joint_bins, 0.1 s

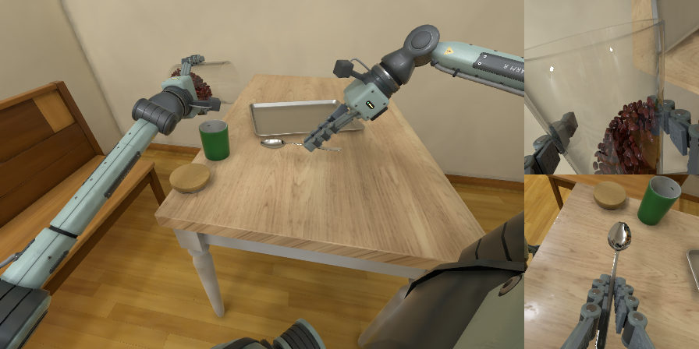R joints 97 106 -89 118 -64 68 -40, 433 -391 118, 40 47 -79, 75 -66 -1, 8. L joints 58 -7 -53 68 -165 24 -57, 747 -276 191, 71 -71 -3, -12 -7 -99, 96. Torso joints 234. Camera 139 -48 384, 63 -43 -64, -57 -82 0

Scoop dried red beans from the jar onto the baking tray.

133 119 135 126 121 136 150 11 128 128 128 128 128 128 128 187 129
